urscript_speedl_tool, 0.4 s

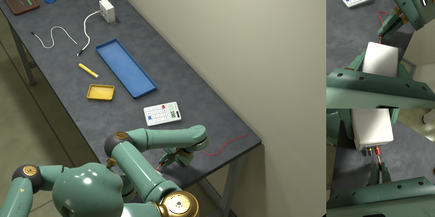R 5 1370 849, -55 83 4, -71 -50 50, 8. L -44 1363 773, 41 71 58, 81 1 -58, 75. Base. Camera 1414, 0 78 63, 100 0 0

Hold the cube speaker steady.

speedl(in_tool([0.018, 0.001, 0.005, 0.00, 0.00, 0.00]), a=5) # right
rq_move(255) # right
speedl(in_tool([0.000, 0.000, 0.000, 0.00, 0.00, 0.00]), a=5) # left
rq_move(105) # left
set_base([0.000, 0.000, 0.000])
